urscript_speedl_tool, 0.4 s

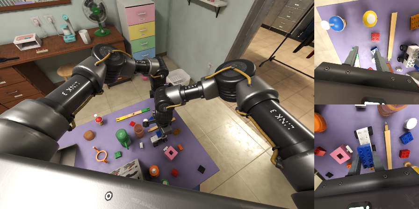R 28 648 292, 0 100 0, -43 0 90, 31. L 2 631 488, 0 100 0, 13 0 -99, 46. Base. Camera 750, 0 80 60, 100 0 0

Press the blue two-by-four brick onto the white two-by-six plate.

speedl(in_tool([0.003, 0.003, 0.002, 0.02, 0.00, -0.01]), a=5) # right
rq_move(255) # right
speedl(in_tool([0.000, 0.000, 0.000, 0.00, 0.00, 0.00]), a=5) # left
rq_move(149) # left
set_base([0.000, 0.000, 0.000])
